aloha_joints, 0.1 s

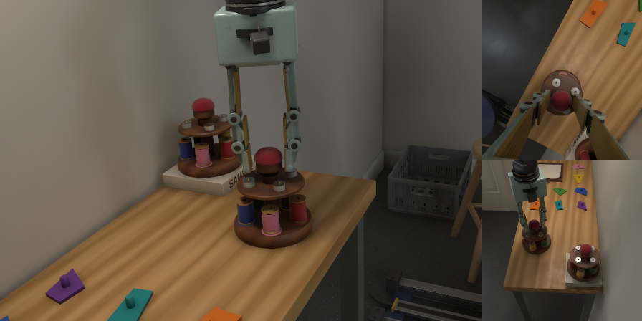R joints 38 56 78 0 46 120, 766 -575 139, 0 0 -100, 38 -92 0, 56. Torso joints 160. Camera 1490 -179 487, -78 -48 -39, -49 87 -9
[0.663, 0.980, 1.360, 0.000, 0.802, 2.086, 0.32, 0.160]

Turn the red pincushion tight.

[0.663, 0.981, 1.360, -0.001, 0.802, 1.721, 0.32, 0.160]
